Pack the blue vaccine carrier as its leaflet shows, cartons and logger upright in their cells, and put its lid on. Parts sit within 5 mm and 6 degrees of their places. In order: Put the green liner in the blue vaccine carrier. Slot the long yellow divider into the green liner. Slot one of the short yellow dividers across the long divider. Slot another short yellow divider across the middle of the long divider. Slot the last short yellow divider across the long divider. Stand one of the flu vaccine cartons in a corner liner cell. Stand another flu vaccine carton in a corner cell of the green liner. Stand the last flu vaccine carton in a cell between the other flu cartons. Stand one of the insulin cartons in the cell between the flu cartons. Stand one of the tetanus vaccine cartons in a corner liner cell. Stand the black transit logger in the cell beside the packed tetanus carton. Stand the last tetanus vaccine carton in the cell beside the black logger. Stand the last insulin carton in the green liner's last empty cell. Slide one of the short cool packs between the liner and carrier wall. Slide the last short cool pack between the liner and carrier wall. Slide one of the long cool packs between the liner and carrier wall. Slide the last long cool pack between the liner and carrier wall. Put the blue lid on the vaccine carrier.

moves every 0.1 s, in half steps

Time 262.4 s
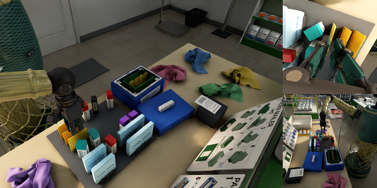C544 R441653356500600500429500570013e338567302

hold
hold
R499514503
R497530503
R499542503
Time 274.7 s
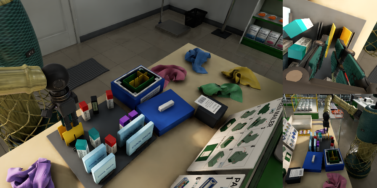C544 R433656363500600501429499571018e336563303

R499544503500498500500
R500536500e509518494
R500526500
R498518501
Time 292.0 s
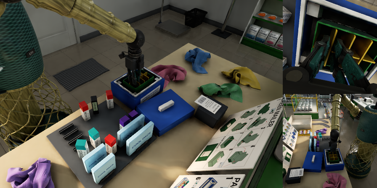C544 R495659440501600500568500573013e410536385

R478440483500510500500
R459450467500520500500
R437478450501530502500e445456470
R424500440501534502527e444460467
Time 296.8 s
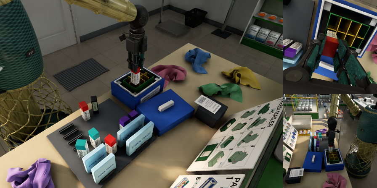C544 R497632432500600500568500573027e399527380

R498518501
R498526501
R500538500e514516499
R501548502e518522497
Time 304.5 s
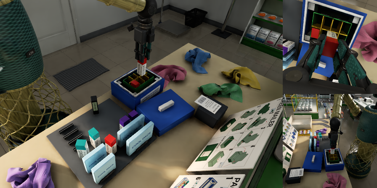C544 R507627446499600500570501572027e405528392

R565512549501496497500
R543518532
R521520515499498498500
R506514504
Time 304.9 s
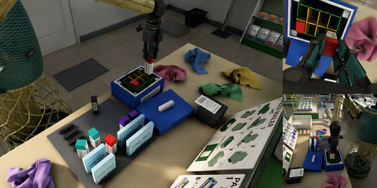C544 R515630452500600500568500573027e413535400

hold
R500500500
hold
hold
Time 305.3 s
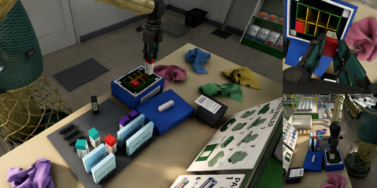C544 R515631452500600500568500573027e413535400

hold
R498502501
R500508500
R500512500
R500514500e506510493
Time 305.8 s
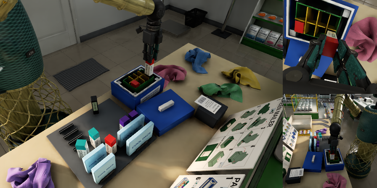C544 R515632452500600500568500573027e414536400

R500518500
R500526500
R500538500
R500548500
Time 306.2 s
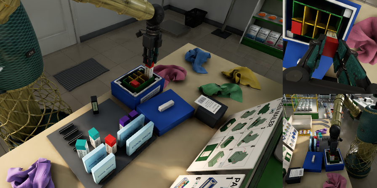C544 R515638452500600500568500573027e415538399

R500556500
R500560500e518526497
R498556501
R498544501
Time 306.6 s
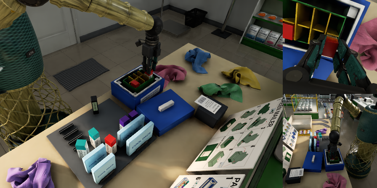C544 R515650451500600500568500573027e419543399

R498530501
R500520500
hold
hold
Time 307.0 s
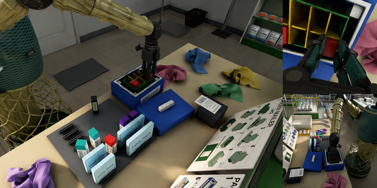C544 R515655451500600500568500573027e420545400

R498498501
hold
R500500500500500500510
R500500500500500500507
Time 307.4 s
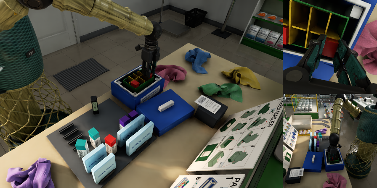C544 R515655451500600500568500573032e420545400

hold
hold
R500496500
R499480498
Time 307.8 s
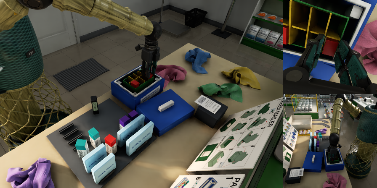C544 R515655451500600500568500573034e420545400

R496462491500498500500
R485460463500482500500e478482457
R473472433500466500510e472486425
R467486412501458502500e466490410
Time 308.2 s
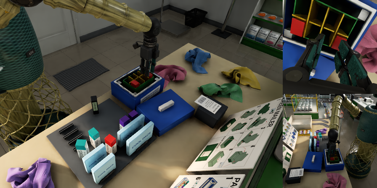C544 R512648444500600500558500581035e415541391

R462496405501454502500e466494408
R461500408500454500500e463498407
R463500407500454500500e461504408
R462500405499454503500e459508413
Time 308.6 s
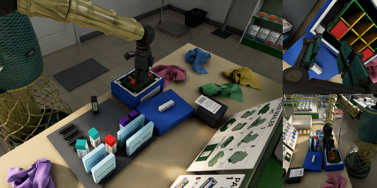C544 R503648424501600500527499596044e407540371

R461500403499454503500e457510414
R462500405498454501500e455512415
R463500407500454500500e452514418
R463502407500454500500e451518420
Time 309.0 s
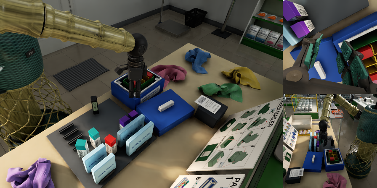C544 R495648403500600500492500600044e397543352

R463500407499454503500e448520424
R462500405499454503500e447522426
R462500405498454501500e444522430
R462500405498454501500e442524431
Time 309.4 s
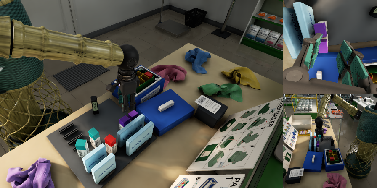C544 R487648382500600500459500591044e385548336

R463500407498454501500e442526435
R465500406500454500500e441526439
R464500409500454500500e443528443
R465502417498458501500e448528450
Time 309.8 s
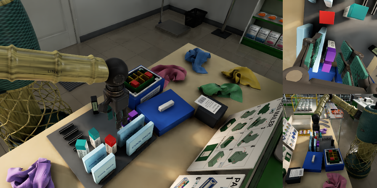C544 R479648362500600501430500571044e372554322

R470506430498462501500
R482514455498476501500
R493516477
R498512494
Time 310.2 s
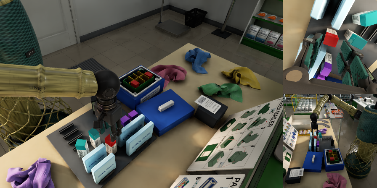C544 R474651351500600500418500557044e365558316

hold
R499498503500500500500
hold
hold
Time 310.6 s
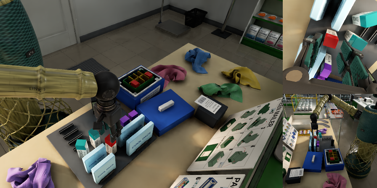C544 R474651351500600500418500557044e365558316

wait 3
R501500502
hold
R501498502
R501498502
hold
R501502502
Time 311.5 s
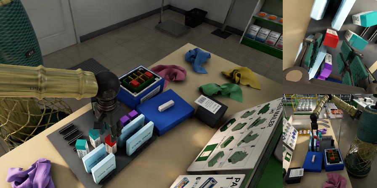C544 R475651351500600500418500557044e365558316

R498518501500502500500
R496536500500506500500
R496542500e506518493
R498536501
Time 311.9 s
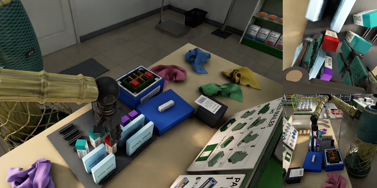C544 R474658351500600500420500560044e367560315

R499524503
R499514503
hold
R500502500
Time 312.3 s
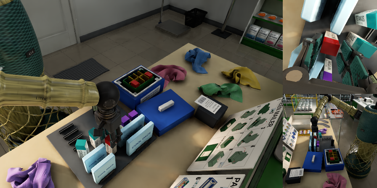C544 R474661351500600500420500560044e368561315

R500500500500500500484
hold
hold
hold
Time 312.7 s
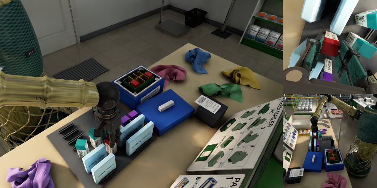C544 R474661351500600500420500560035e368561315

R501496502
R501480502
R499460503500500500504
R498432501e484480502
